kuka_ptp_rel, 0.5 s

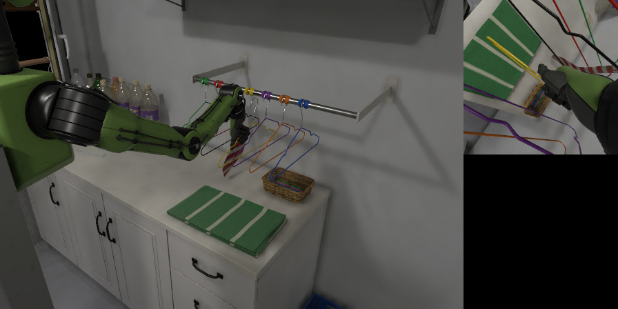R joints 54 10 56 -87 -83, 694 -322 1166, 16 -70 -70, 42 68 -59, 0, tips 54 100 78, 23 46 56, 5 45 53, -12 42 47. Torso joints 929. Base. Camera -416 -718 1733, 82 35 -46, 40 -92 2

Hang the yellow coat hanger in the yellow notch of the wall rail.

PTP_REL {A1 0.94, A2 -0.10, A3 -1.15, A4 0.39, A5 -0.36}
